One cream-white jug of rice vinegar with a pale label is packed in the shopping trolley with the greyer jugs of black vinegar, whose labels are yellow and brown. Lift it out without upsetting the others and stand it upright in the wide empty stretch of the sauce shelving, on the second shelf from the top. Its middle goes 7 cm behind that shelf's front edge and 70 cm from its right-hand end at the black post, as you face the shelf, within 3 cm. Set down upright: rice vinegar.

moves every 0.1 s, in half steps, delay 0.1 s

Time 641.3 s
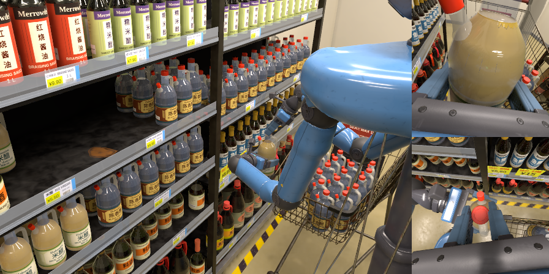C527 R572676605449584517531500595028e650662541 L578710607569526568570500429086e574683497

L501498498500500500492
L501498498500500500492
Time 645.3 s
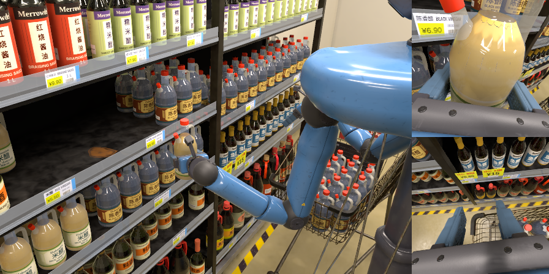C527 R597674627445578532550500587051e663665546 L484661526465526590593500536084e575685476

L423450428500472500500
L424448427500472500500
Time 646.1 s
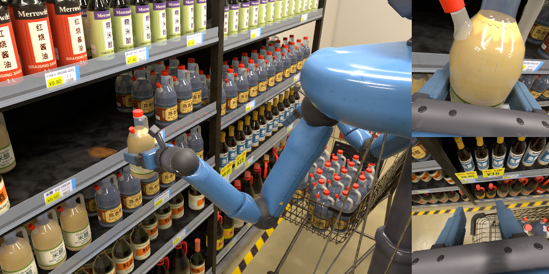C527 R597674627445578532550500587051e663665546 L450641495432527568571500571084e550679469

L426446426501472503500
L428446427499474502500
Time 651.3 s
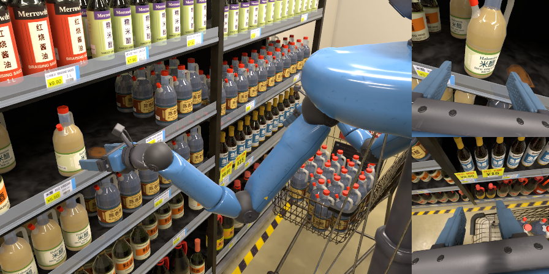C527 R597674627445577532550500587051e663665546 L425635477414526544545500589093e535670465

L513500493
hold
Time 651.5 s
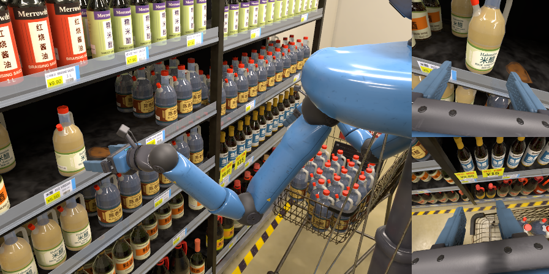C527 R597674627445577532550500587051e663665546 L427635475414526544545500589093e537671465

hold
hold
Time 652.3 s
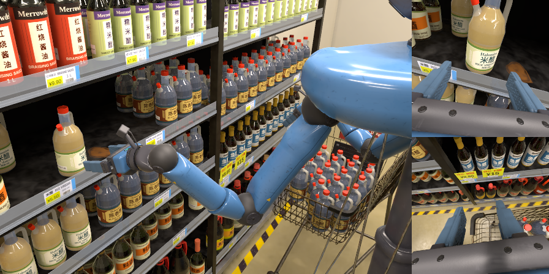C527 R597674627445577532550500587051e663665546 L427635475414526544546500589093e537671465

hold
hold
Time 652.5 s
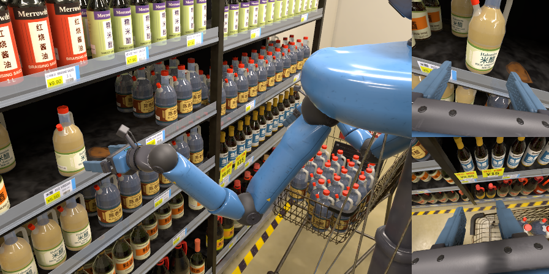C527 R597674627445577532550500587051e663665546 L427635475414526544546500589093e537671465

hold
hold
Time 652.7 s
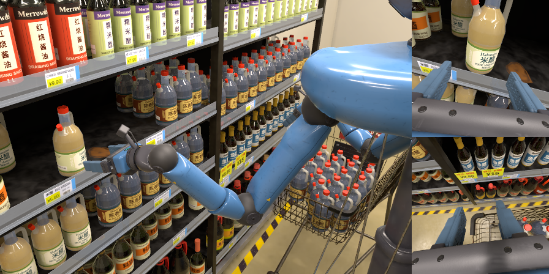C527 R597674627445577532550500587051e663665546 L427635475414526544546500589093e537671465

hold
hold
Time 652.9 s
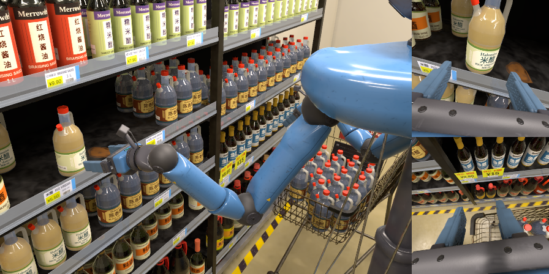C527 R597674627445577532550500587051e663665546 L427635475414526544546500589093e537671465

done
